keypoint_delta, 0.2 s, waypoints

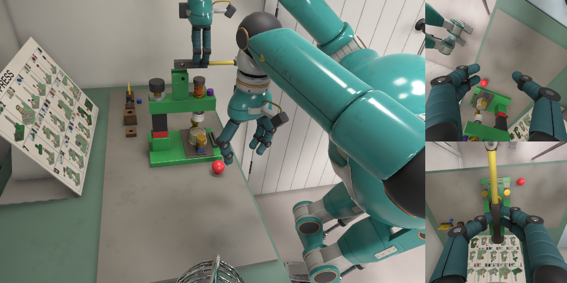R -20 304 734, 0 100 1, 21 1 -98, 8, tips 0 -13 145, 12 12 147, -12 12 147. L 82 391 484, 0 100 1, -82 1 -57, 56, tips 0 37 145, 12 -36 146, -12 -36 147. Base. Camera 599, 3 61 80, 100 -5 0

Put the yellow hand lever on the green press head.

R501502500501499492497499508t500521490i500486494m500485493 L500500500497500497504500502t500500500i500500500 B500500500
